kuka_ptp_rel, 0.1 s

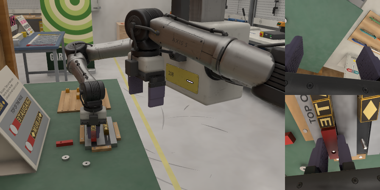R joints 82 34 -103 120 73 -80 16, 410 -108 42, 4 -2 -100, -95 29 -5, 20. L joints 106 59 -82 127 110 -102 71, 380 252 309, 0 0 -100, 0 100 0, 94. Torso joints 330. Base. Camera 706 846 551, -44 -83 -34, -88 47 0

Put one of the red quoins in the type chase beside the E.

R: PTP_REL {A1 -0.20, A2 -0.09, A3 -0.19, A4 0.04, A5 -0.53, A6 0.05, A7 0.32}
R: GRIP(10.3)
